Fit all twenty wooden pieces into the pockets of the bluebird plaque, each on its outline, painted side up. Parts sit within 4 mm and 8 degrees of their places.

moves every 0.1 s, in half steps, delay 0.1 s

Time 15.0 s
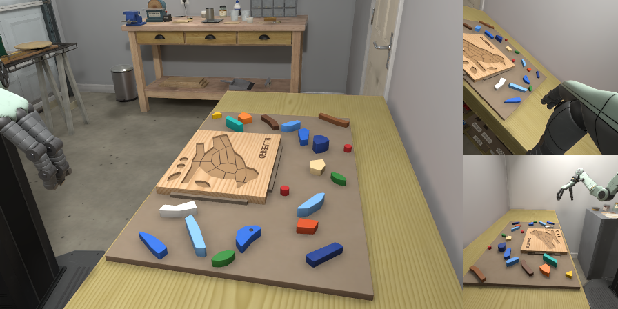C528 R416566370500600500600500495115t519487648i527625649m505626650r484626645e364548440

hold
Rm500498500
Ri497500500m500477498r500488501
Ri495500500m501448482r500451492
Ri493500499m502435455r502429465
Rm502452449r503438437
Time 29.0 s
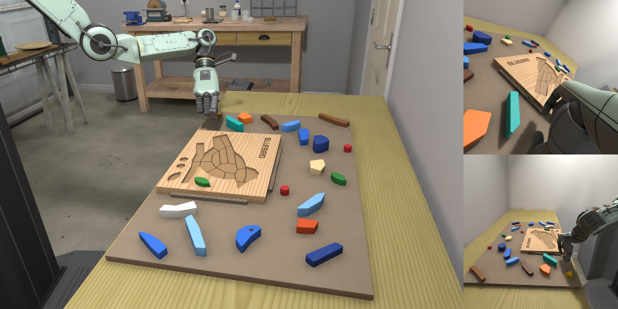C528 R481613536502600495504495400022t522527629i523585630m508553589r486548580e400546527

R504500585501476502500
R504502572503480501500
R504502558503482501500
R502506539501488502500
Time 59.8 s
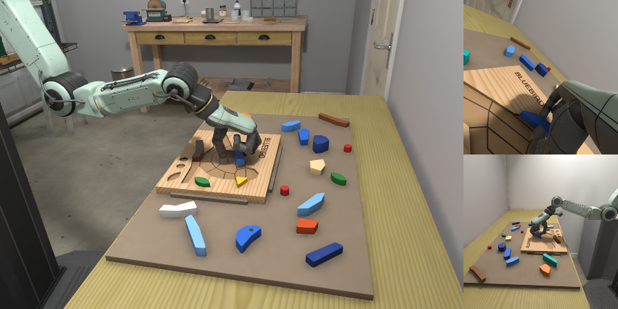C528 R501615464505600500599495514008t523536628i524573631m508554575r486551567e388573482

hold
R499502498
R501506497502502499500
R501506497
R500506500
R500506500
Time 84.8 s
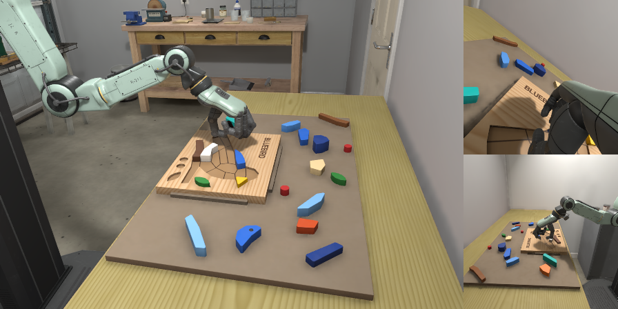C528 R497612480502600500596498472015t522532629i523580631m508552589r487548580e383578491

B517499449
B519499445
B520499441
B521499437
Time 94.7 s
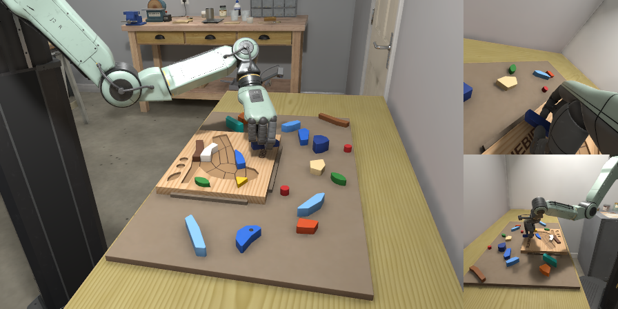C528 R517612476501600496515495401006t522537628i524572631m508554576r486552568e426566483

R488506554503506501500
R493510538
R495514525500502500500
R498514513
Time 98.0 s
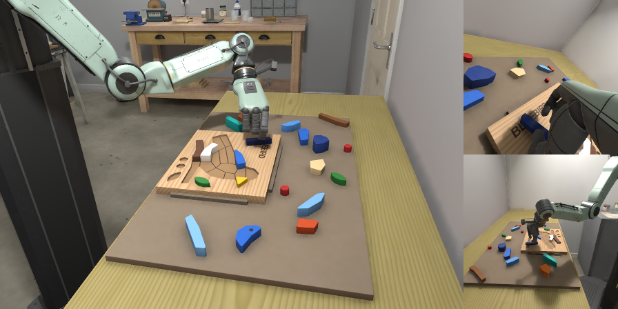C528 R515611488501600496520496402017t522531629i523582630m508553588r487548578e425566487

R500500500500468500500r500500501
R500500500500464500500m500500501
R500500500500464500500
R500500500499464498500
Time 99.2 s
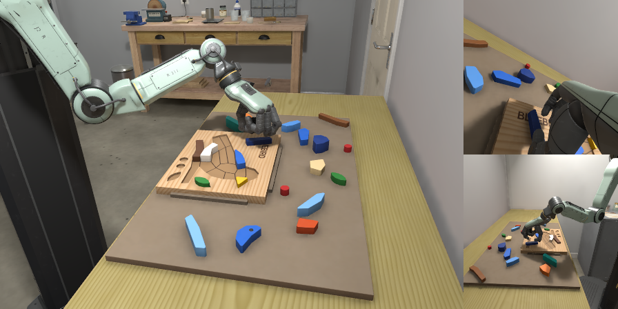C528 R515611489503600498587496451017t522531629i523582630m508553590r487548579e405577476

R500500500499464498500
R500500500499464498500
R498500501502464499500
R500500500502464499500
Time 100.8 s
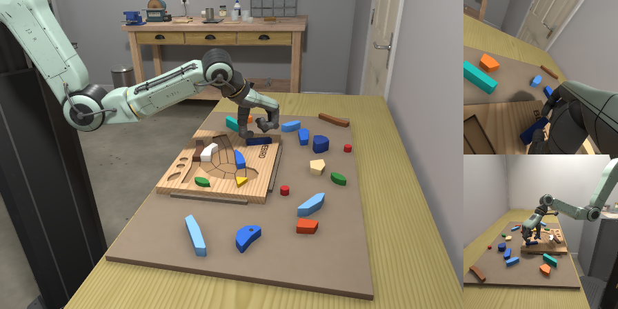C528 R515611489504600502580496559017t522531629i523582630m508553590r487548579e408577466

R502500499501462502500
R502500499501462502500
R500500500500464500500
R500498500500464500500
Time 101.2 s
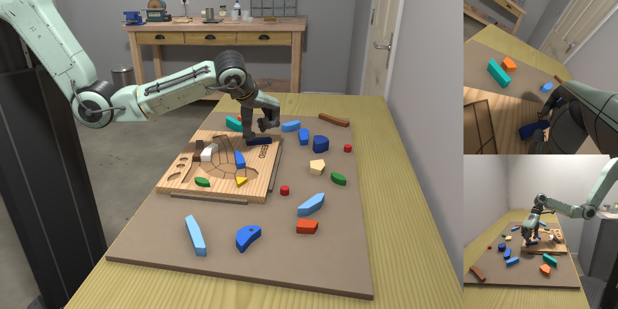C528 R515611489503600503560496580017t522531629i523582630m508553590r487548579e416574464

R500498500500464500500
R500500500501464502500
R502500499501464502500
R502500499500462500500
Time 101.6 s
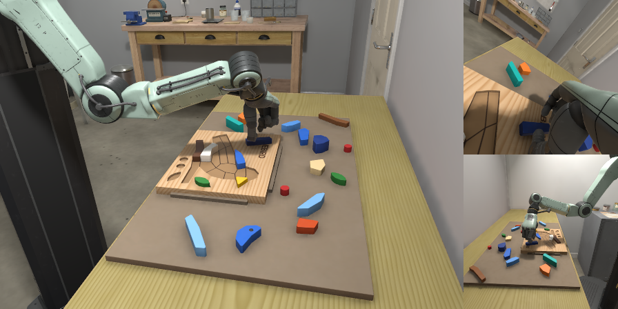C528 R515611489501600503535496594017t522531629i523582630m508553590r487548579e424569462

R500500500500462500500
R501498502501464502500
R501498502500466500500
R500500500500468500500
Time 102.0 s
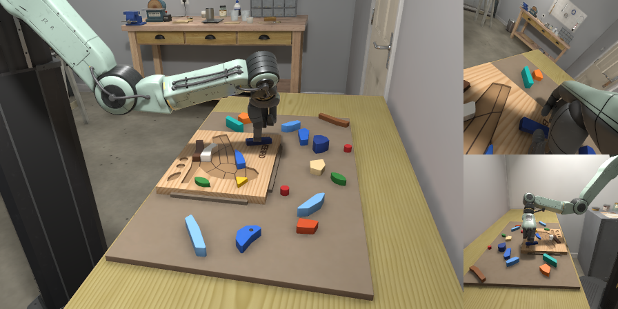C528 R515611489501600504507496600017t522531629i523582630m508553590r487548579e433564462

R500500500500480500500
hold
hold
R500500500500492500500
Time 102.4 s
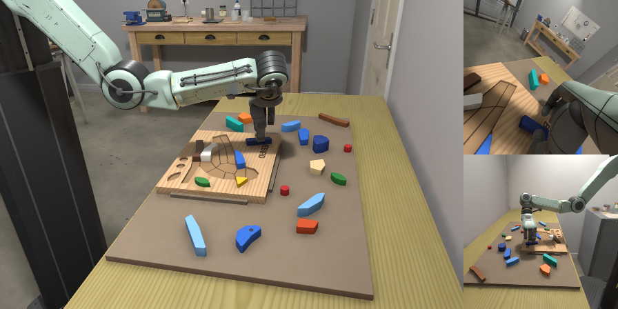C528 R515611489500600504498496600017t522531629i523582630m508553590r487548579e436562462

R500500500500484500500
R500500500501486502500
R500500500501490502500
hold
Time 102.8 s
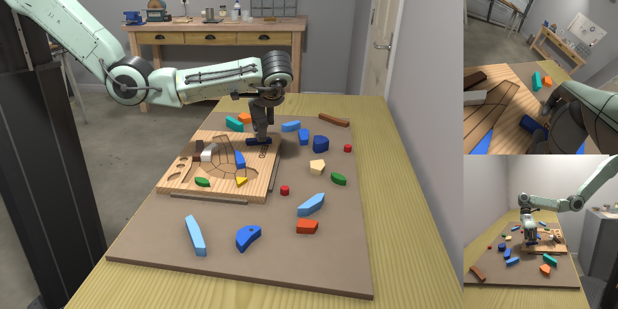C528 R515611489499600504488496599017t522531629i523582630m508553590r487548579e439559462

hold
hold
hold
R502508499
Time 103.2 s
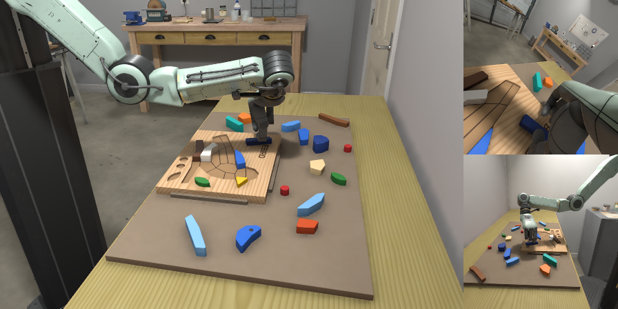C528 R515611489499600504488496599017t522531629i523582630m508553590r487548579e439559462

R500516500
R499520498497502499500
R500520500
R500516500500500500500
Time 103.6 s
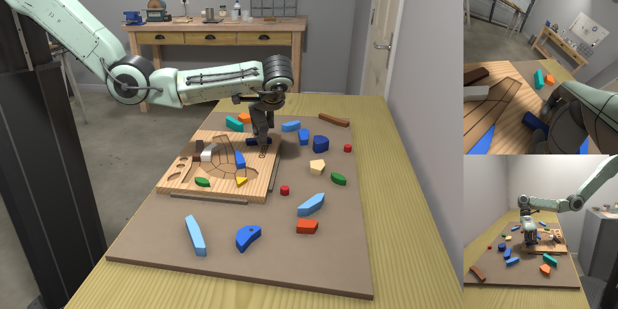C528 R515615489500600503488497599017t522531629i523582630m508553590r487548579e439559462

R500510500
R500504500
hold
hold
Rt500502500i500499500
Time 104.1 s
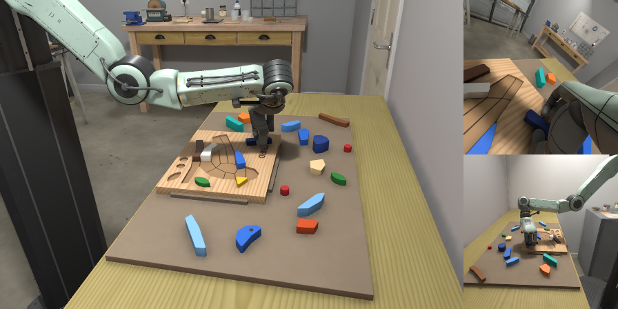C528 R515617489499600503488496599017t522531629i523582630m508553590r487548579e439559462

Rt500505500i500495500
hold
Ri500495500
Ri500495500
Rt500501500i500495500
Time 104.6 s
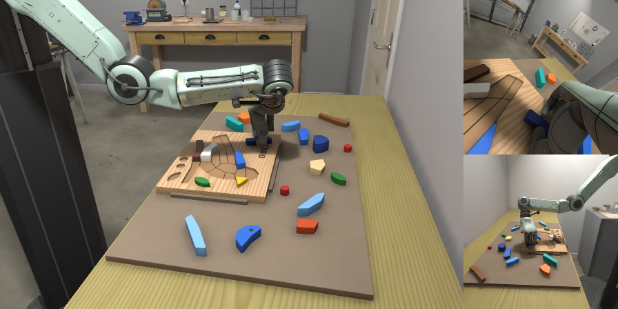C528 R515617489499600503488496599010t522536629i523577630m508553590r487548579e439559462

Rt500502500i500495500
Rt500503500i500498500
Rt500500499i500499499m500500499
Rt501502498i501497498m500500497r500500498
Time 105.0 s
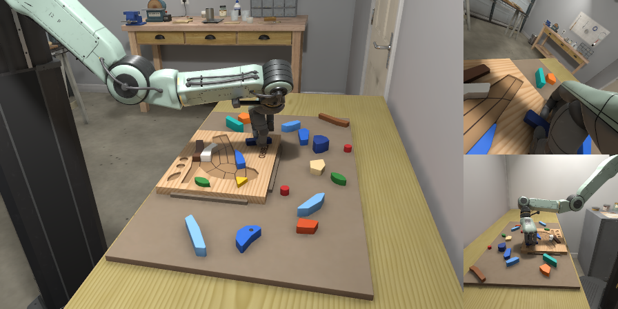C528 R515617489499600503488496599007t522537629i524573631m508553590r487548579e439559462

Rt501504497i501495497m500499496r500500496
Rm500500496
Rt500505498i500495498m500500496r500500496
Rt500505499i501495499m500500496r500500497
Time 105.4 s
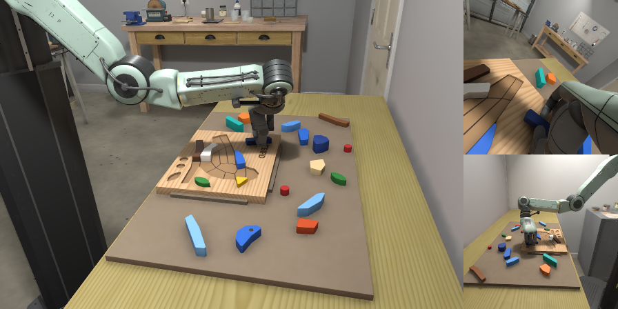C528 R515617489499600503488496599006t522537628i524572630m508552585r487549575e439559462

Rm500500496r500500497
R500498500m500500496r500501497
R500492500
R500482500m500500496r500501497
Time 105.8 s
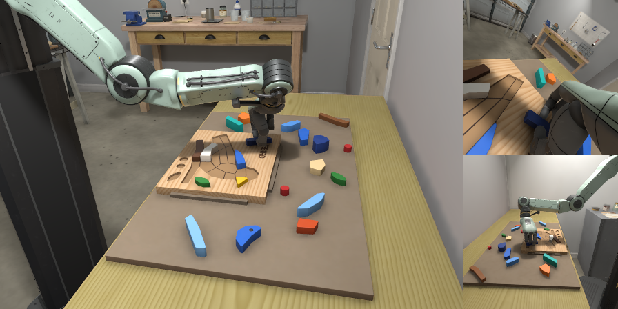C528 R515616489499600503488496599006t522537628i524572631m508553580r487549571e439559462

R498476501500502500500
R496476501500504500500t501505498i501495497m500501497r500501497
R494486502500510500500
R490494503502516499500
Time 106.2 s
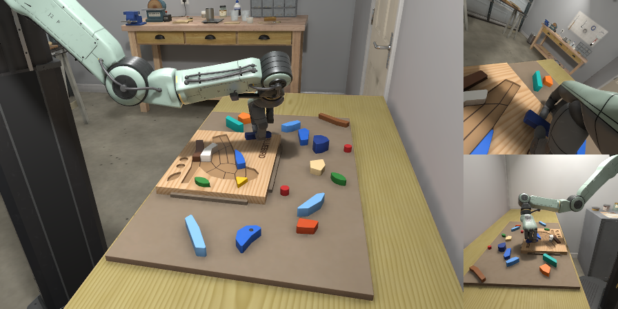C528 R515611490500600503492497600006t522537628i525572630m508553576r487550568e437561462

R485498505502524499500m500501499r500501499
R480500504500530500500
R478502505500534500500
R479500507500536500500
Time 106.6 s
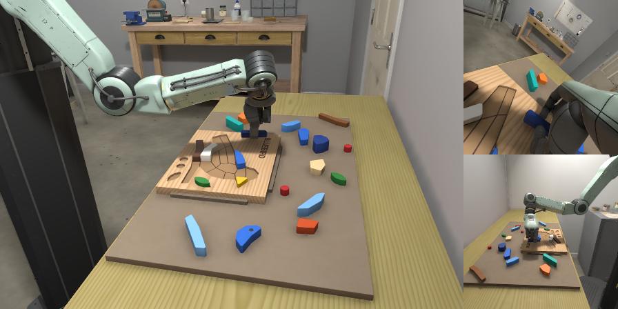C528 R511611491501600504514496599006t522537628i525572630m508554575r487551567e427568463

R480500509500536500500
R477500507502536499500
R477502507502538499500
R477500507500538500500
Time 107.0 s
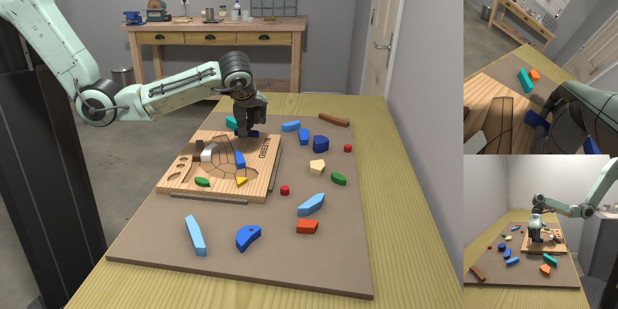C528 R506611492502600504542495591006t522537628i525572630m508554575r487551567e413575464

R477500507500536500500
R480500509500536500500
R479502507500536500500
R477502507500536500500
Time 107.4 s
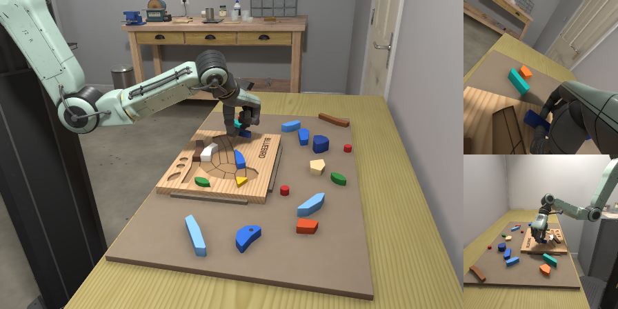C528 R501611494503600504566496575006t522537628i525572630m508554575r487551567e401579466

R477500507499538498500
R477500507499538498500
R478500509500536500500
R480500509502536499500
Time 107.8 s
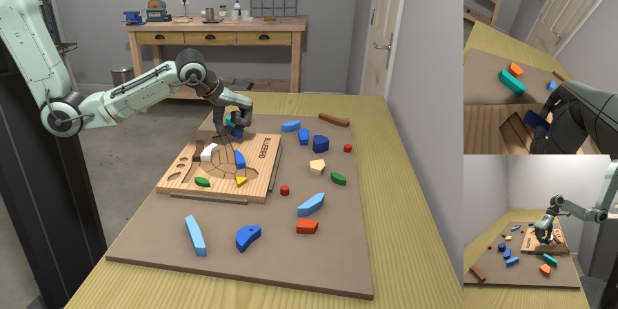C528 R496611496504600503585495553006t522537628i525572630m508554575r487551567e390581467

R481500506502534499500
R481500506499532498500
R483502506497526499500
R487506504500520500500
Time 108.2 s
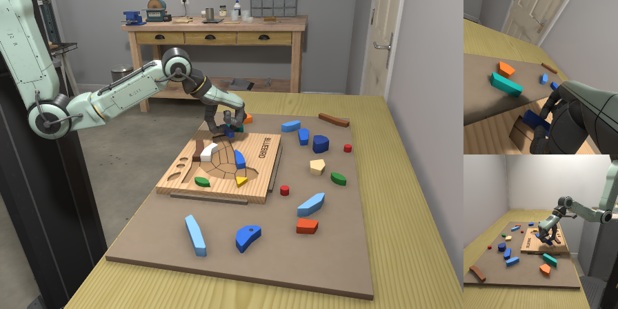C528 R492611497505600501595494531006t522537628i525572630m508554575r487551567e382582467

R493510504500514500500
R494514502500508500500
R496516501500504500500
R498514501
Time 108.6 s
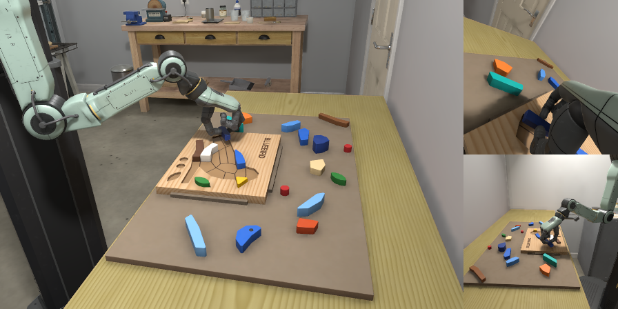C528 R491614497506600501597494523006t522537628i525572630m508554575r487551567e379582467

R500508500
hold
hold
R500500500
R500500500500502500500
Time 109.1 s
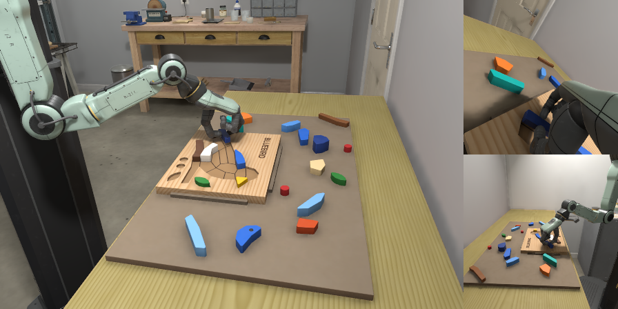C528 R491615497506600501597494523006t522537628i525572630m508554575r487551567e379582467

R501502497501508496500
R501504496499512492500
R499504496500508494500
R499506498
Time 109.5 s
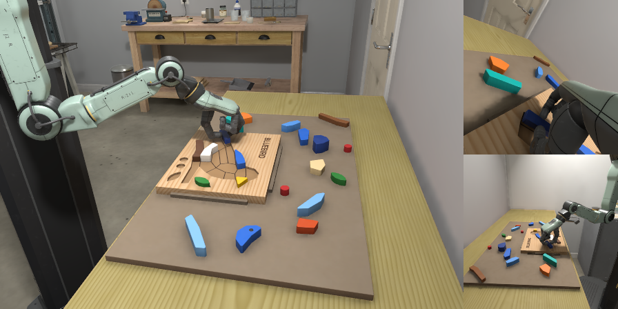C528 R491616497510600501598490517006t522537628i525572630m508554575r487551567e376583466

R500508500
R500508500
R501504502
R503502503
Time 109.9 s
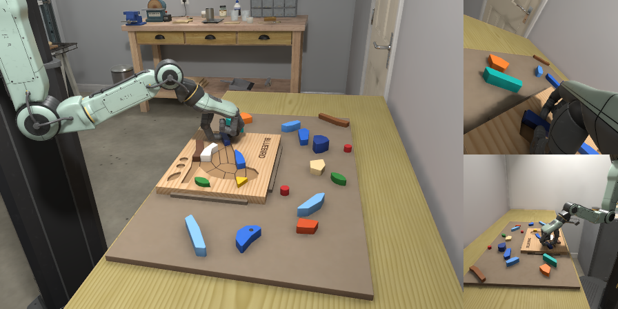C528 R491618497510600501598490517006t522537628i525572630m508554575r487551567e376583466

R503500503
hold
hold
Rt501504499i500496499
R500502500t501501500i500499500
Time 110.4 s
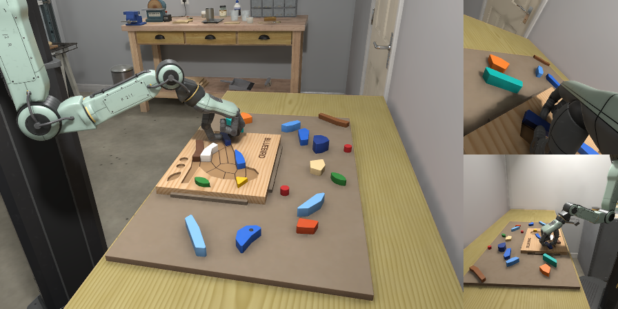C528 R492618497510600501598490517006t522537628i525572630m508554575r487551567e376583466

Rt500499500i500501500
hold
Ri500501499
Rt500499500i500501500
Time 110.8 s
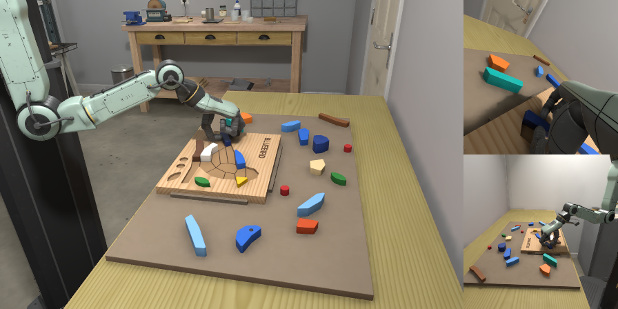C528 R492618497510600501598490517008t522536628i524573630m508554575r487551567e376583466

Ri500501500
R500496500t500494501i500504500
R500490500t500491501i499509500m500499506r500498505
R500480500t500490501i498512500m500497509r500497508
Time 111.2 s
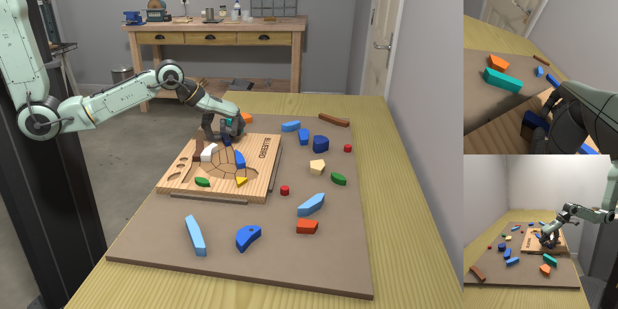C528 R492617497510600501598490517016t522531629i524577630m508554576r487551568e376583466

R501472497t499490502i498512501m500499510r500497508
R506478486500504500500t499494501i498509501m500500507r500499507
R513488468500506500500t500498500m500501505r500500505
R521496449498510501500t500500499
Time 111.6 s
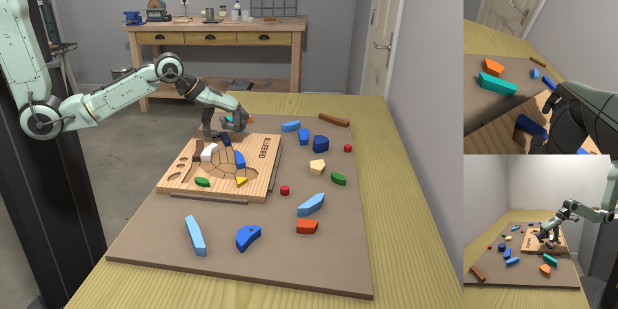C528 R493612494510599501598490515030t521522630i522590631m508553587r487548578e378583467

R528500432499512503500m500500502
R535500419501514502500
R537500412500516500500
R538500410498518501500
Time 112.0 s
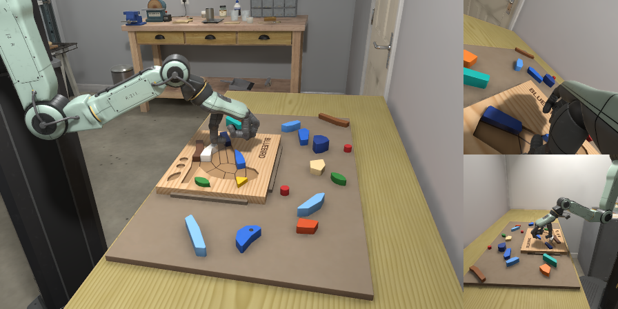C528 R501613477509600500600491504030t522522630i522591631m508553589r487548579e383582466

R538500410499516503500
R538500410499516503500
R538500408498518501500
R538498408498518501500
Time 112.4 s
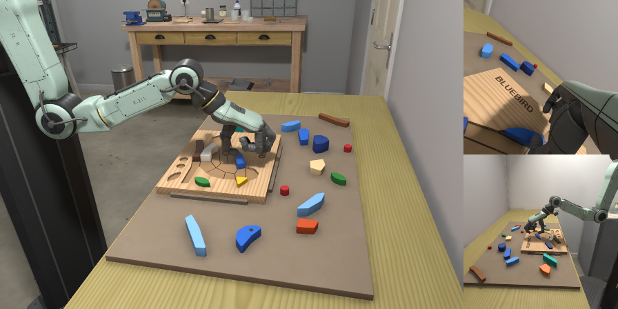C528 R509613456507600499599493491030t522522630i522591631m508553589r487548579e393581464

R538498410500516500500
R539500412500516500500
R538500410498516501500
R538498410498516501500
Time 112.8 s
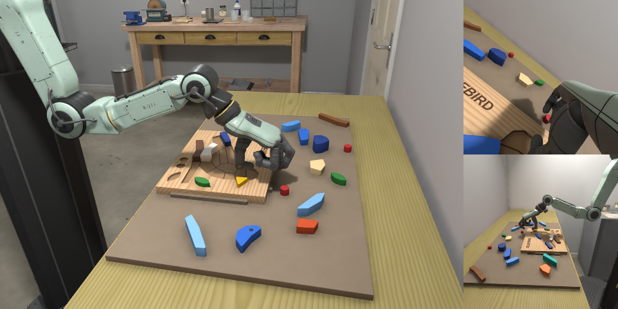C528 R518613436506600499598494479030t522522630i522591631m508553589r487548579e403578458

R536498411498518501500
R536500411501518502500
R539500412501516502500
R538498414498516501500
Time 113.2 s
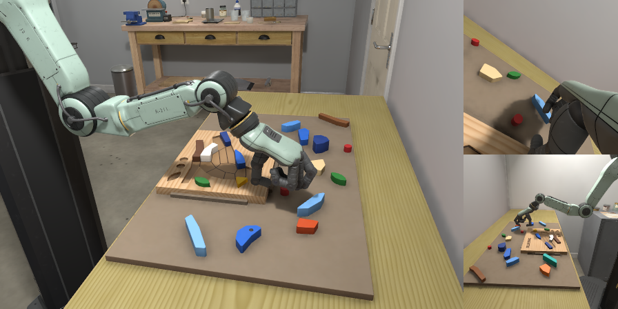C528 R526613416504600499594496467030t522522630i522591631m508553589r487548579e415573451

R534498422498516501500
R527500434500512500500
R523502448499510498500
R516508463
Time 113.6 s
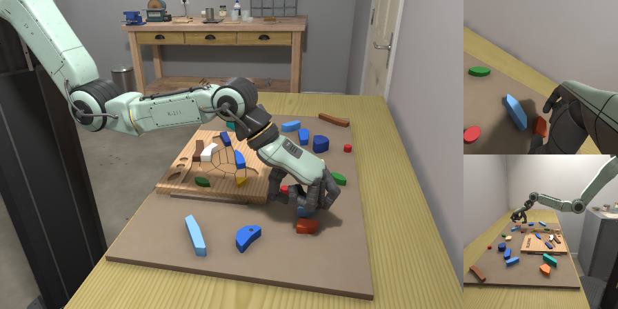C528 R533613401503600499591497458030t522522630i522591631m508553589r487548579e423567444

R510512478497504499500
R505514488
R503512495
R501508497
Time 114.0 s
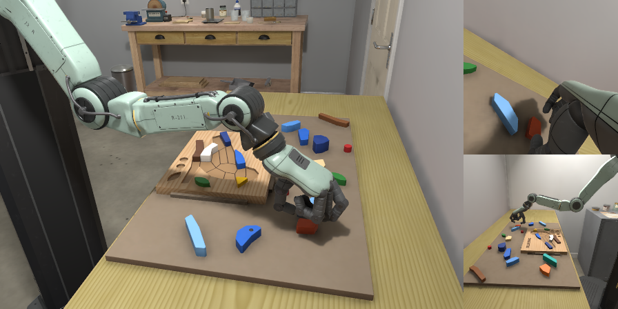C528 R534616397503600498590496456030t522522630i522591631m508553589r487548579e425566443

hold
hold
hold
R501508502
R501516502500498500500
